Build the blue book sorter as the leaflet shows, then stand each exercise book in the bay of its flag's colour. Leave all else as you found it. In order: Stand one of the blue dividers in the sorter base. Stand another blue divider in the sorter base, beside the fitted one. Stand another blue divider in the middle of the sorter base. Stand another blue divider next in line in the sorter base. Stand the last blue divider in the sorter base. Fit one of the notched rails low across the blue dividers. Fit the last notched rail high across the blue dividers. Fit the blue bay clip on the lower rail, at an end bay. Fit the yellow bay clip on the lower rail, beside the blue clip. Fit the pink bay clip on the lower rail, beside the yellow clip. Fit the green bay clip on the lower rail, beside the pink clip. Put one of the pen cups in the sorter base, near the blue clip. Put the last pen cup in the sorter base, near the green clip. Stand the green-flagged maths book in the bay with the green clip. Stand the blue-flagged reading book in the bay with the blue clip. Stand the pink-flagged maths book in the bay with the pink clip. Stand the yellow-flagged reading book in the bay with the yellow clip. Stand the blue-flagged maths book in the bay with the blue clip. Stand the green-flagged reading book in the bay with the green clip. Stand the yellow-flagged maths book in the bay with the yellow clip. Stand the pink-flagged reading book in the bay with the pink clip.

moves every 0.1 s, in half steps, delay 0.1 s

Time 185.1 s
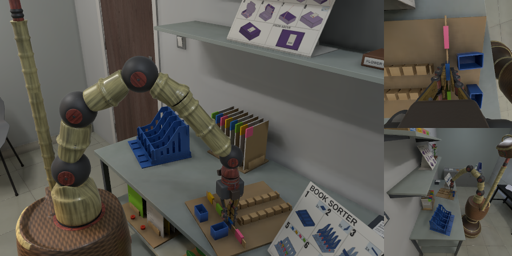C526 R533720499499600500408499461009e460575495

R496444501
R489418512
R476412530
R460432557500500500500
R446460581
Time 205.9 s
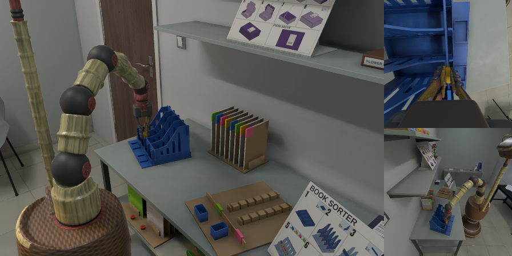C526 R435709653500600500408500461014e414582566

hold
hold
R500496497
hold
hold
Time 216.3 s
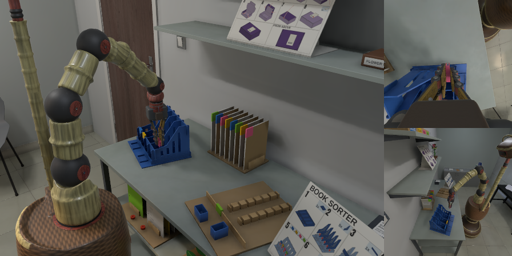C526 R457692609501600499408500461009e418561532

R443506595503498503500
R446506592
R449508584
R461512565
R474514543
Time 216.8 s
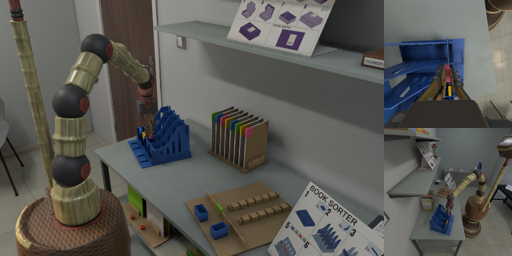C526 R443695633500600499408499461009e416568548

R486514521
R497510506
hold
R500500497
hold
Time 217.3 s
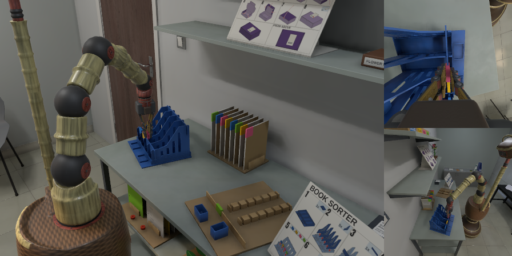C526 R441698637499600500408499461009e415571553

hold
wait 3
R499496496
R500496494
hold
hold
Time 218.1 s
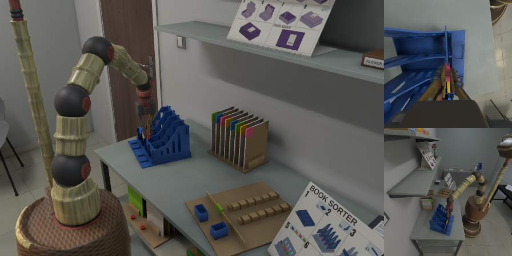C526 R441699637499600500408499461009e415571552

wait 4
R499504496
R499512496499500499500
R499516496
R499516499
R499520499
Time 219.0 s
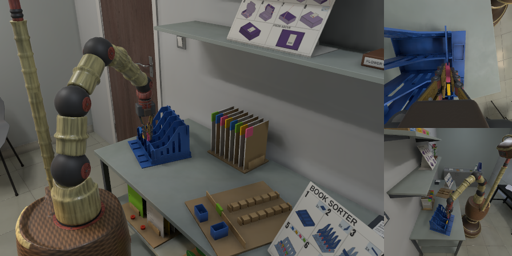C526 R441701637500600499408500460009e415572554

R500526497
R499530496
R499532496
R499526496
hold
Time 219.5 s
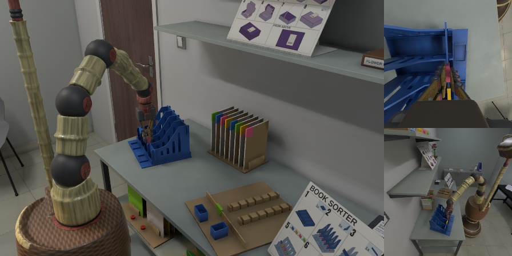C526 R441707637500600500408500461009e416575556

hold
hold
R499512496
R499518496
R499516496
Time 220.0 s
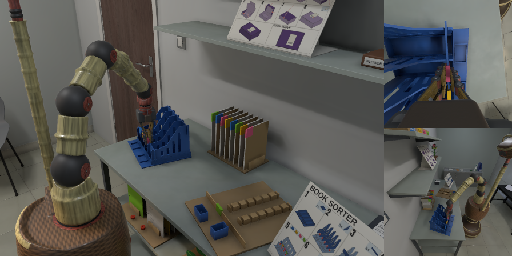C526 R441709637500600499408500461009e416576557

hold
R499506496
R499496496500500500517
hold
R499494496
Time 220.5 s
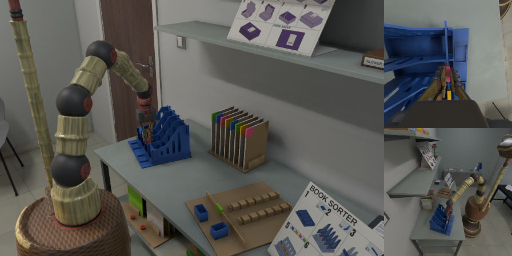C526 R441709637500600499408500461009e416575557

hold
hold
hold
hold
hold
R497472497
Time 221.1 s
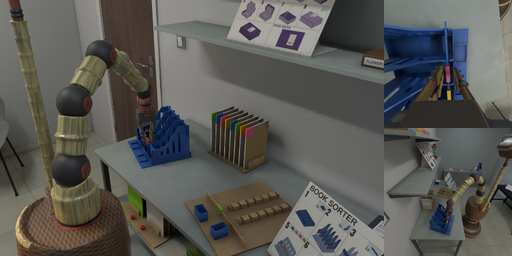C526 R441709637500600499408500461026e416575556

R500446494
R508420488
R519414470
R538430447
R556460425
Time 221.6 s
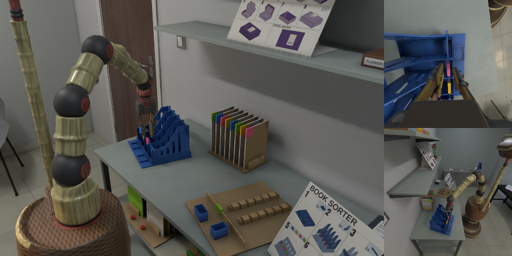C526 R443694634500600500408500461026e415569549

R564490413
R565502411
R563508408
R561506407
R560506405
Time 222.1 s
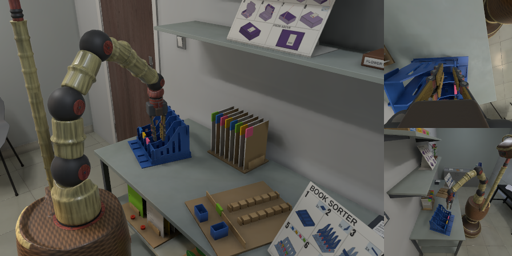C526 R460691613500600500408500461026e419562535

R560504405
R559506404
R559506404
R559506404
R560506405
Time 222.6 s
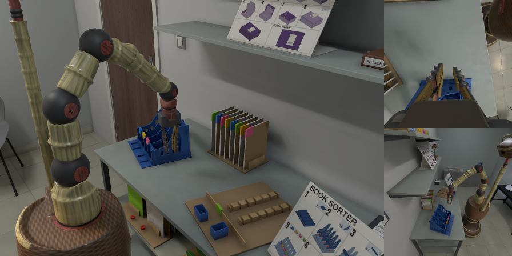C526 R476693588499600500408499461026e422559523

R560506405
R560508405
R560510405
R563512406
R563512406497500497500
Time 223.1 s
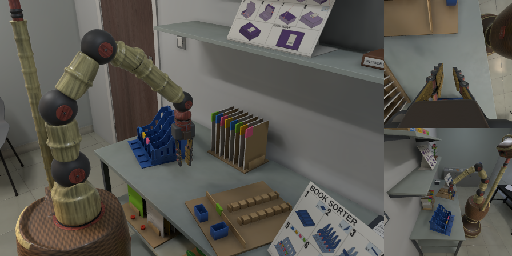C526 R492696563499600501408499461026e427559514

R564514407
R563516408
R564518410
R564518410
R564520410
